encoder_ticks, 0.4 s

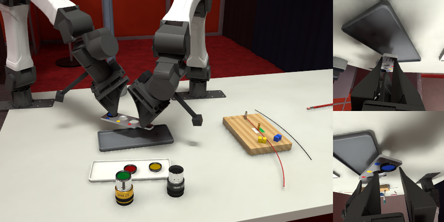R joints 47 8 111 39 66 -47, 278 -5 65, -7 54 -84, -99 -15 -2, 41. L joints 25 24 93 71 52 -105, 349 87 54, -36 -52 -77, 81 -59 2, 23. Camera 1130 14 472, -89 14 -44, 16 99 1
2584,2138,3311,2488,2794,1515,41,2330,2325,3103,2858,2634,858,23

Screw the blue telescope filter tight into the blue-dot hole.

2554,2321,3070,2846,2690,941,41,2330,2325,3103,2858,2634,858,13
